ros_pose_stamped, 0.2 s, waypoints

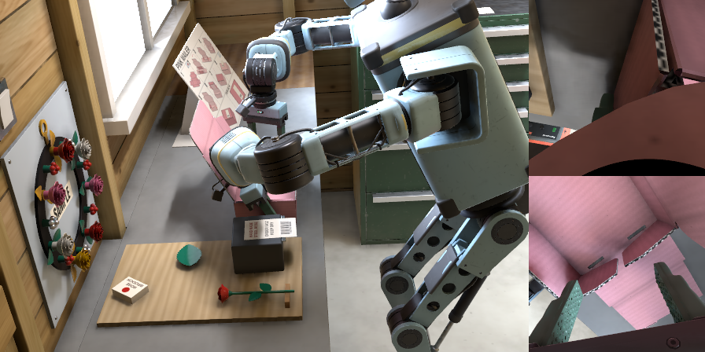R 426 -113 103, 0 0 -100, 91 -42 0, 72. L 404 129 25, -45 0 -89, 0 -100 0, 9. Base. Camera 297 1536 920, 8 -87 -48, -100 -4 -8
right_pose: {position: {x: 0.4257, y: -0.1132, z: 0.1032}, orientation: {x: -0.841, y: -0.540, z: 0.000, w: 0.000}}
right_gripper: {position: 0.0718}
left_pose: {position: {x: 0.4042, y: 0.1286, z: 0.0251}, orientation: {x: 0.973, y: -0.002, z: -0.231, w: 0.000}}
left_gripper: {position: 0.0089}
base: {forward: 0.0000, left: 0.0000, turn_left: 0.000}

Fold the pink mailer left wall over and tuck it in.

right_pose: {position: {x: 0.4248, y: -0.1513, z: 0.0996}, orientation: {x: -0.929, y: -0.369, z: 0.000, w: 0.000}}
left_pose: {position: {x: 0.4034, y: 0.1281, z: 0.0222}, orientation: {x: 0.971, y: -0.005, z: -0.240, w: 0.002}}
left_gripper: {position: 0.0000}
base: {forward: 0.0000, left: -0.0002, turn_left: 0.000}
